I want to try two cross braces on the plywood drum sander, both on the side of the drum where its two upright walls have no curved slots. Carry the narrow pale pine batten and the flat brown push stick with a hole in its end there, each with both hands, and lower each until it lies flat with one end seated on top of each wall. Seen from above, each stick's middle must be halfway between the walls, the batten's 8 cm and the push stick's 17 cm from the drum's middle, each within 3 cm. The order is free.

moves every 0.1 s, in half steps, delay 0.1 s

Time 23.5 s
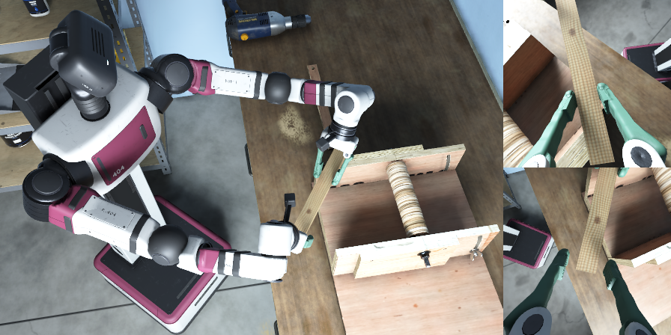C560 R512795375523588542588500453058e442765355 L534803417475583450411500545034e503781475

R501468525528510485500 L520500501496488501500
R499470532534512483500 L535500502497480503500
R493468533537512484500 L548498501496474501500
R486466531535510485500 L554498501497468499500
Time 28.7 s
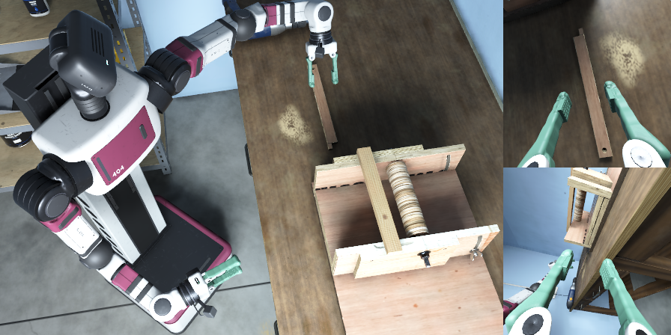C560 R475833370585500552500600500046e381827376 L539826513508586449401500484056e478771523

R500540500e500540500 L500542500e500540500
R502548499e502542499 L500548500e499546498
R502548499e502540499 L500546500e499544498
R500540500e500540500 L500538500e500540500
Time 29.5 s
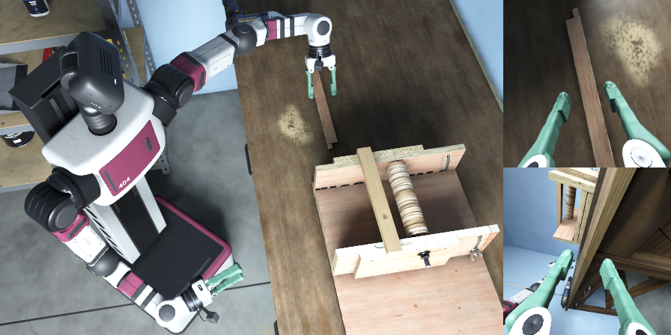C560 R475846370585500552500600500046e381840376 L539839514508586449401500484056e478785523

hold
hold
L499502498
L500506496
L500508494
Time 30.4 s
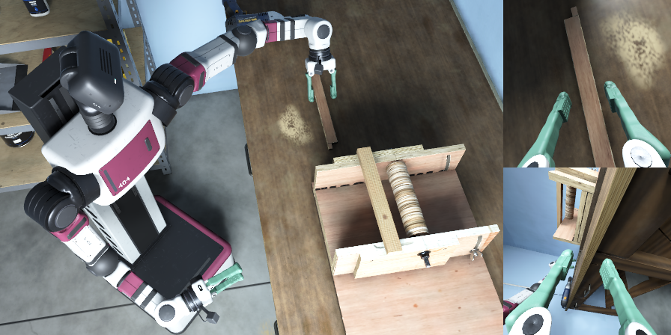C560 R475846370585500552500600500046e381840376 L539842512507586450401500485056e478786523

L502510493
L502510495
L500510496
L500508494
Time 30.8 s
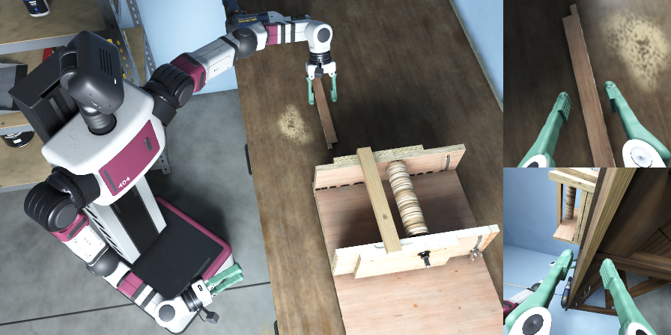C560 R475847370585500552500600500046e381840376 L539844510507586450401500485056e478788522

L500508494
L500510494
L500510496
L502510495
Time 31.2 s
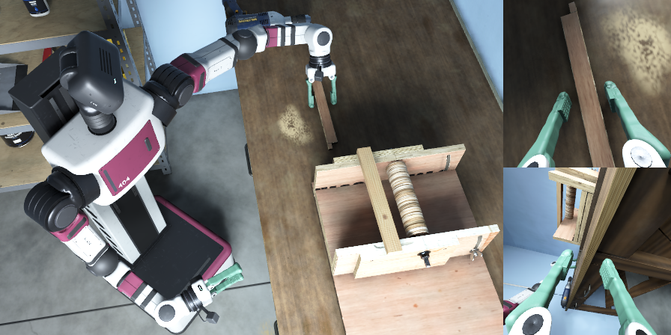C560 R475846370585500552500600500046e381840376 L539846509507586450401500485056e478789522

L500500500
hold
hold
hold
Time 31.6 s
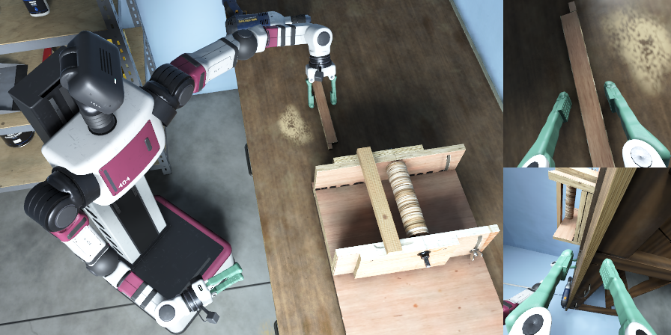C560 R475847370585500552500600500046e381840376 L539846509507586450401500485056e478789522

hold
hold
L500500500500500500465
hold
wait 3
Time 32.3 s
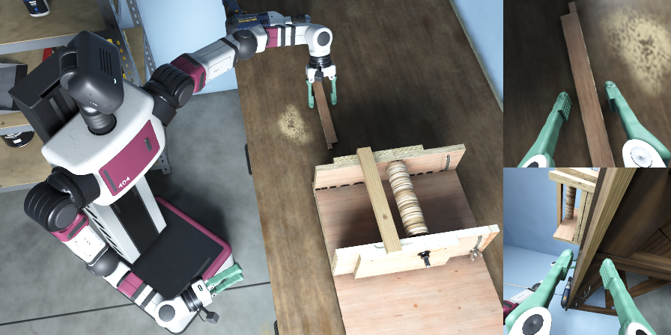C560 R475846370585500552500600500046e381840376 L539846509507586450401500485053e478789522

hold
L500500500
hold
hold
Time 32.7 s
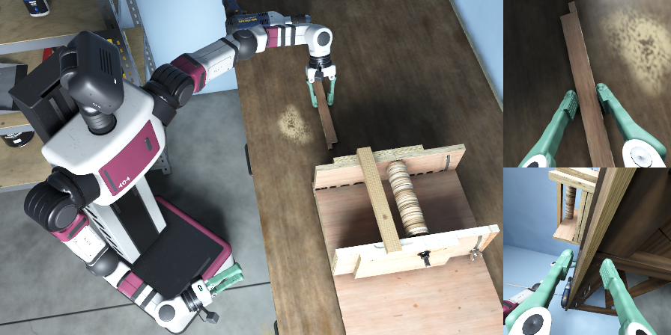C560 R475847370585500552500600500046e381840376 L539846509507586450401500485031e478789522

hold
L499498498497500499500
L494496489495504498500
L485494478493508498500
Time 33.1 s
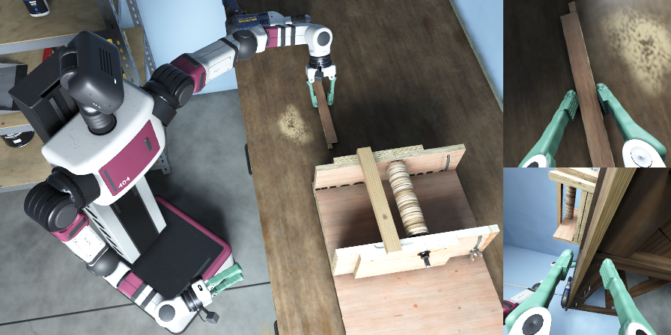C560 R475847370585500552500600500046e381840376 L539846509508586449401500486030e478789523

L470492460494514500500
L458492439496520500500
L448494426496520500500
L445496418496518501500
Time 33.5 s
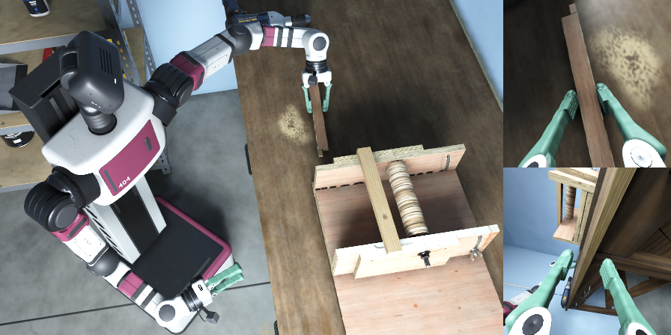C560 R475846370585500552500600500046e381840376 L532844498502584445400501498030e472785528

L447498415498516501500
L447500415498514501500
L448498415498508501500
R500500500 L450498414498506501500
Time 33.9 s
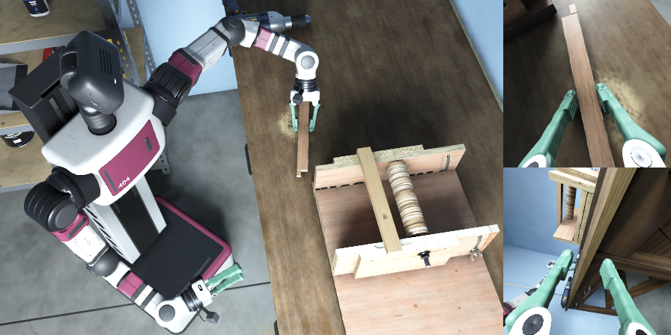C560 R475847370585500552500600500046e381840376 L520844480495583445400500509030e469782531

L450498414
L454498413
L456498412498498501500
L458498411497496499500
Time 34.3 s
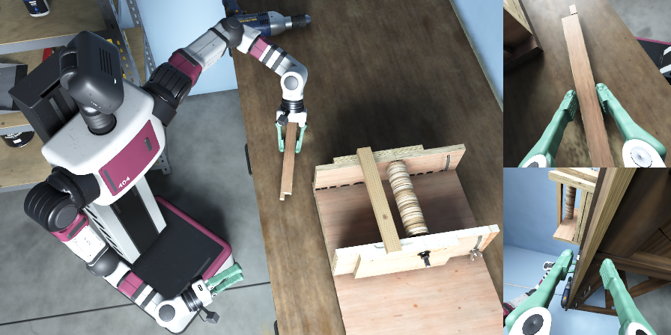C560 R475847370585500552500600500046e381840376 L509844460494583445401500510030e469787529

L460498411497496499500
L460498411498494501500
L461498408
L463498407500496500500
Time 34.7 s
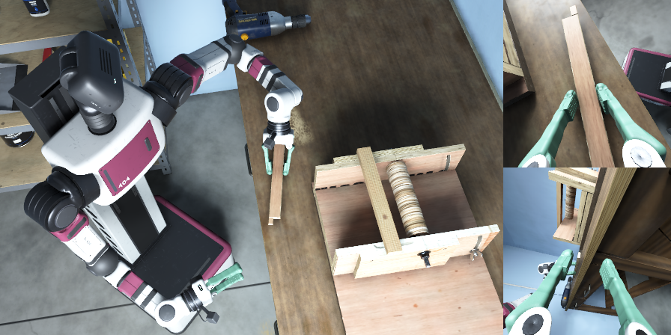C560 R476846370585500552500600500046e381840376 L500844441497582443400500506030e470804520

L465498408500496500500
R503500501 L467500414
R508500505 L472502425503498501500
R517500511 L477504440
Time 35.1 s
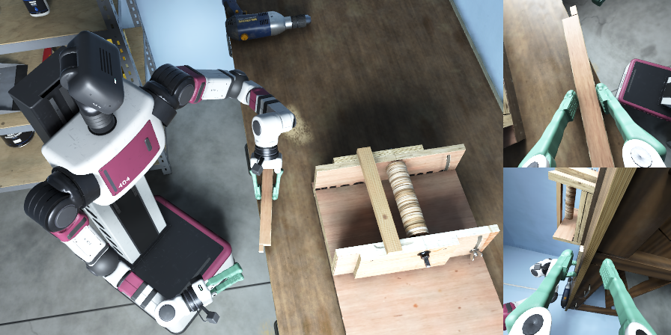C560 R476847370585500552500600500046e382840377 L492845421498583444400501504030e471822500

R531500520 L487504460504502500500
R542500527 L491504478504502500500
R544500526 L496502491
R536500523
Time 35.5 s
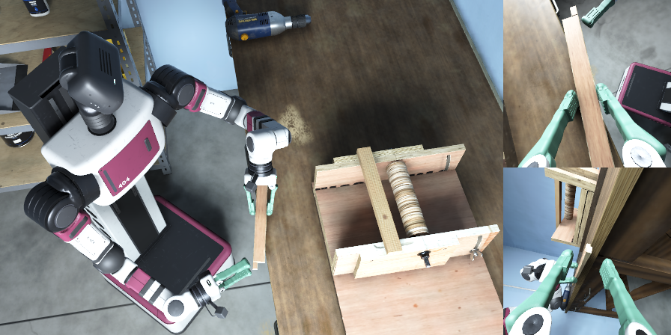C560 R484847375585500552500600500046e388839379 L490846413498584446400500504030e470828490

R523498515
R514500508
R506500504
hold
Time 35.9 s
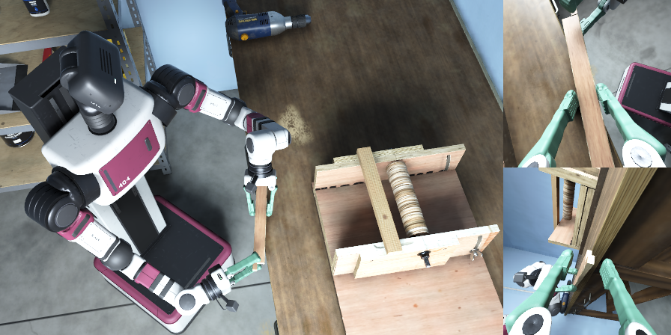C560 R488847378585500552500600500046e391838380 L490846413498584446400500504030e470828490

hold
R500500500500500500460
R499500498500500500460
R499498498500500500460
hold
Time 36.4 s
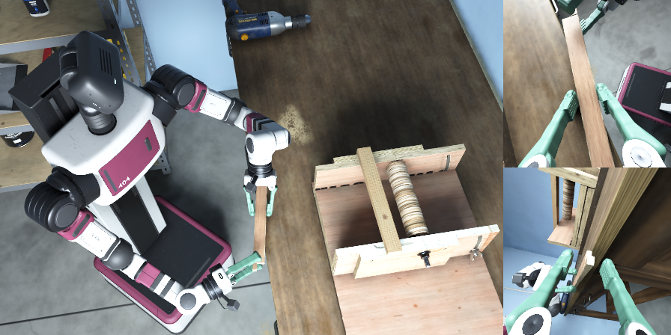C560 R488847378585500552500600500046e391838380 L490846413498584446400500504030e470828490

R500500500500500500460
R500500500500500500461
hold
hold
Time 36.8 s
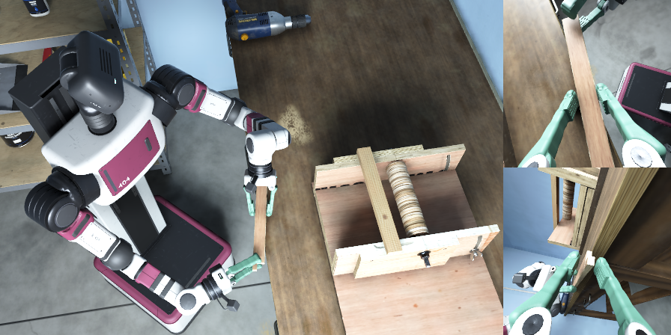C560 R488847378585500552500600500017e391838380 L490846413498584446400500504030e470828490

hold
hold
hold
R500494500 L500492500
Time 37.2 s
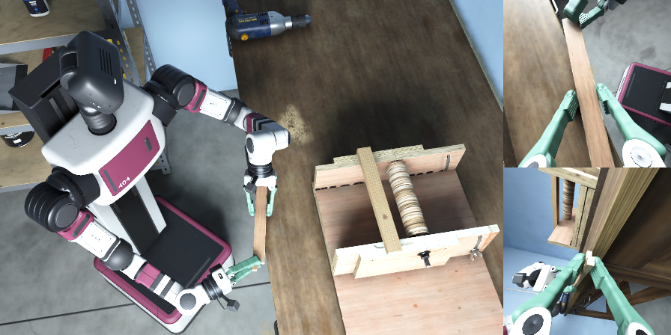C560 R488846378585500552500600500008e391838380 L490846413498584446400500504030e470828490

R502482499 L504482500
R510460498 L510460498
R518438497 L520438497502500499500
R528424494500502500500 L530424495502502499500
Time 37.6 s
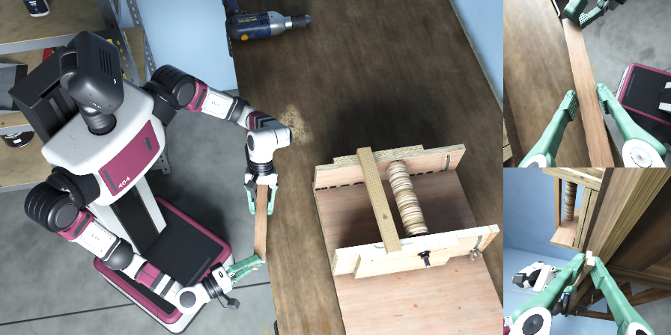C560 R490840378585500552500600500008e393838380 L491839413498584446400500504030e477823489

R536416493 L540418491503502501500
R541414491502502499500 L546416491504502500500
R546416491501502497500 L550418490504502499500
R550420490499502498500 L553422488502504499500
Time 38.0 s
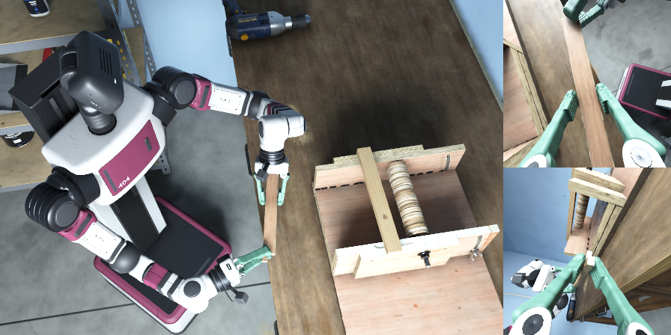C560 R499822376586500550499600500008e401834375 L500821411497586449400500506030e493809483

R553424488500504500500 L557426487
R557432487500504500500 L563432487499504498500
R563440485500504500500 L569440485499504498500
R568454483500506500500 L576454482499504498500
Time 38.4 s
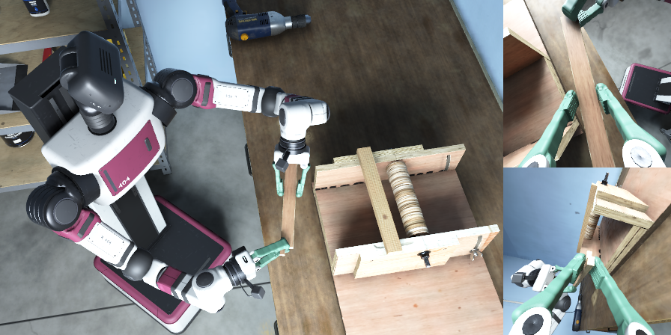C560 R511806373588500548500600500008e413827367 L514805408495586449400500510030e502797476

R574470481499508498500 L583472477499504498500
R575490478499508498500 L583490477501504497500
R569506478500508500500 L579506477499504498500
R553518482 L561518481499502498500
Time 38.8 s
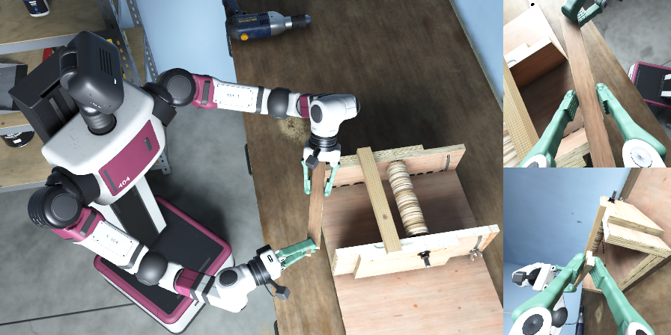C560 R527800369590500545500600500008e425816362 L531799404492586450401499515030e506788466

R532524488500506500500 L538524488
R515524494 L519524493500500496500
R506520498 L509520496
R502516499 L504516499
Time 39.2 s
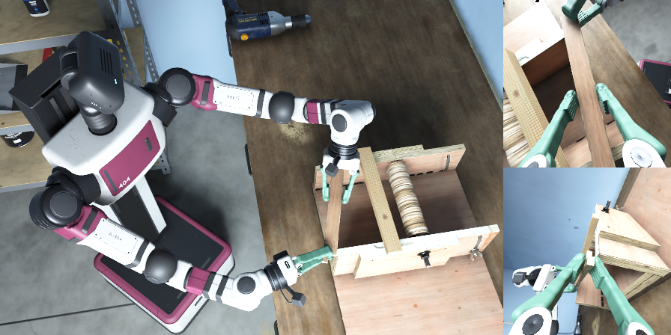C560 R534805367591500542500600500008e428813363 L539804402492586450401500517030e506788463

R500510500 L502510499
R500506500 L500506500
L500502500
L500500500500498500500
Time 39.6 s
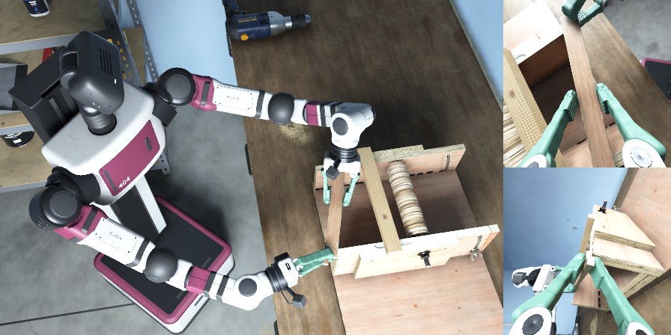C560 R534806367591500542500600500008e428813363 L539806401492586450401500517030e506789463

hold
R500500500500500500538
hold
hold
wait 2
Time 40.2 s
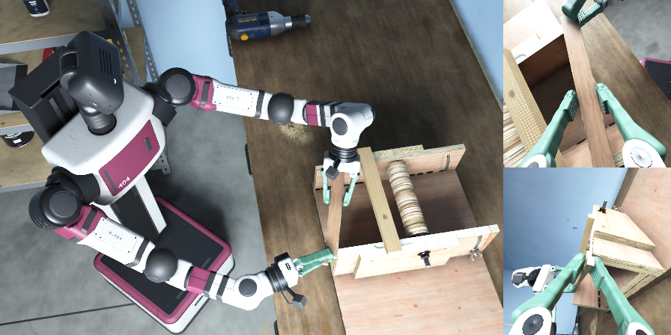C560 R534806367591500542500600500011e428813363 L539806401492586450401500516030e506789463

hold
hold
hold
hold
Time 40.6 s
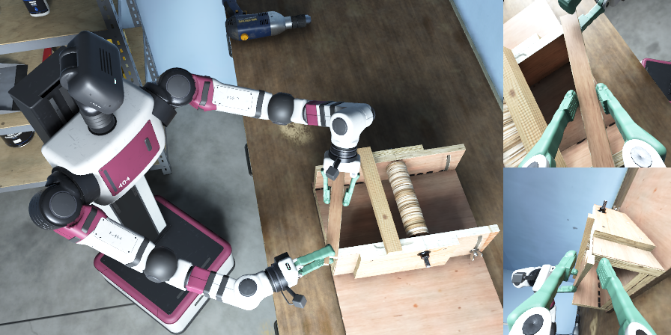C560 R534807367591500542500600500044e428813363 L539806401492586450401500516030e506789463

hold
hold
R492500497 L500498500496500501500
R485500493 L500492500492500501500
R471500485 L500490500492498501500
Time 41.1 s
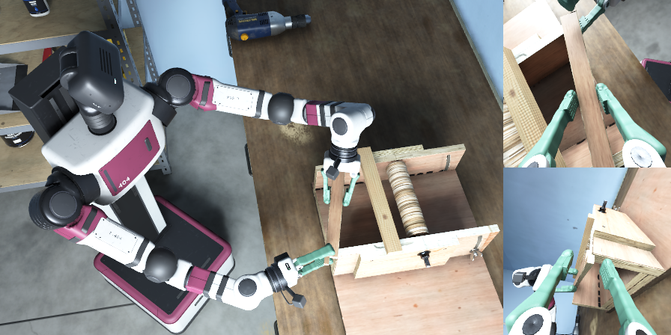C560 R533807366591500542500600500046e426814363 L539805401492585448401500516030e506789464

R456500480 L502494499496496500500
R457500482 L505498496498490501500
R472500487500500500500 L507500495498482501500
R485500493 L511504496500476500500
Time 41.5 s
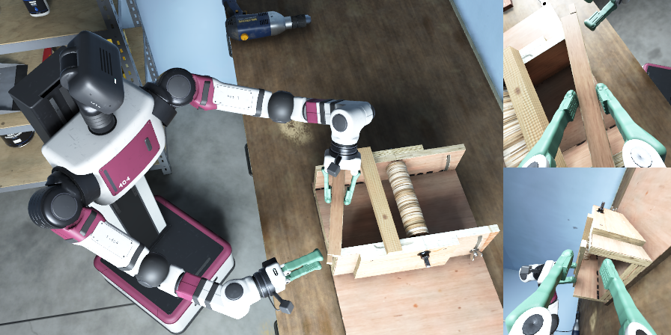C560 R525807363591500541500600500046e420820361 L540804401495583445401500510030e506790466

L516506496504474500500
L513506495506476500500
L511504494504480499500
L507502497502484499500
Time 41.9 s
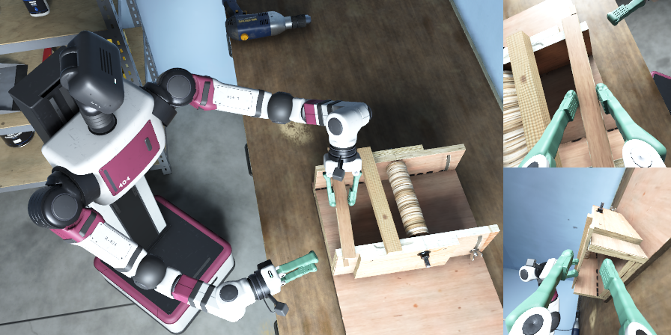C560 R524807362591500541500600500046e420820361 L543806400505585447400500491031e505791465

L504500499503490501500
L502500499
L502500499500498500500
hold
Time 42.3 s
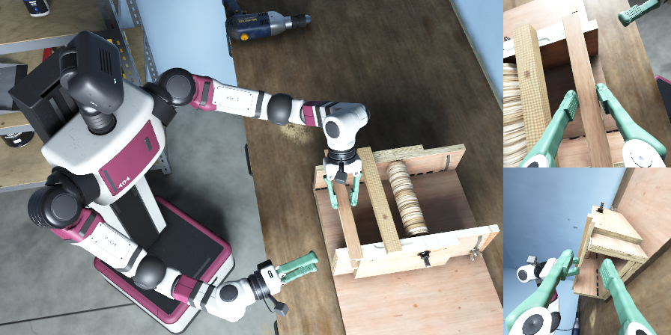C560 R524807362591500541500600500046e420820361 L544806400508586449401500485030e505791464

hold
L500500500500500500524
hold
hold
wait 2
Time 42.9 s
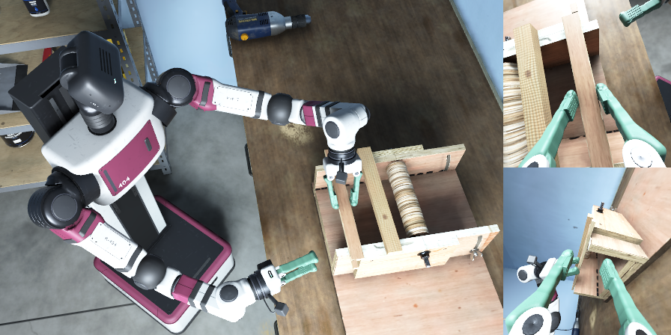C560 R524807362591500541500600500046e420820361 L544806400508586449401500485032e505791464

hold
L498500501
hold
L499498503
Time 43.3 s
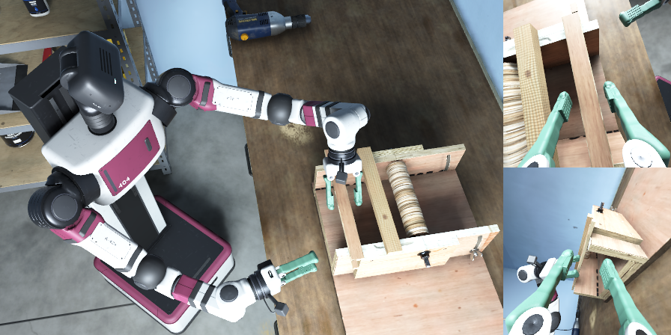C560 R524807362591500541500600500046e420820361 L544806400508586449401500485055e505791464

L500490506
L498480511
L498462522
L497446531499502498500
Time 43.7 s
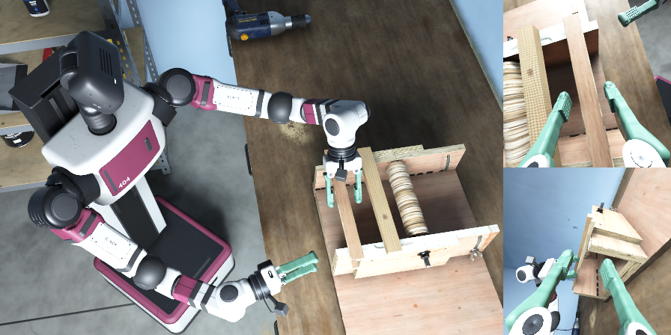C560 R524807362591500541500600500046e420820361 L544803402508586449401500485055e506788466

L498434539499504498500
L500432540500504496500
L501442536500504496500
L498456529501504497500
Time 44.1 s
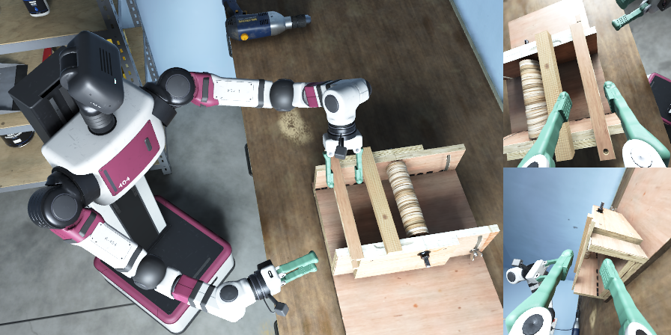C560 R524807362591500541500600500046e420820361 L544789410509585448401503487055e508780472

L499470520
L500482511499502498500
hold
hold
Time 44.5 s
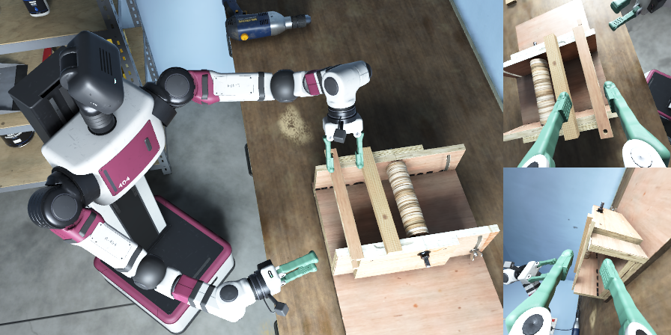C560 R524807362591500541500600500046e420820361 L544783414510585448401504489055e508777474

hold
hold
hold
hold
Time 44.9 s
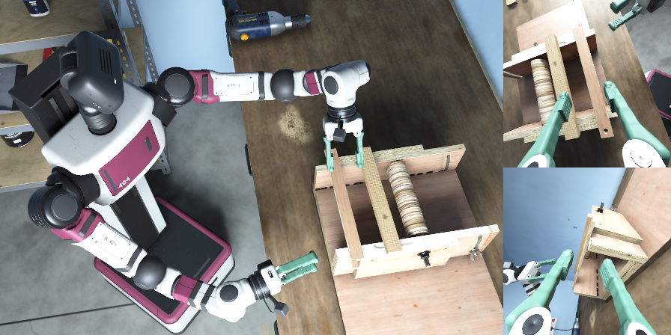C560 R524807362591500541500600500046e420820361 L544783414510585448401504489055e508777473

hold
hold
hold
hold
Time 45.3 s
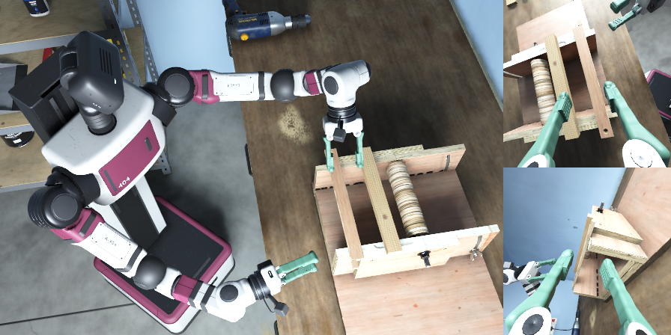C560 R524807362591500541500600500046e420820361 L544783414510585448401504489055e508777473

done
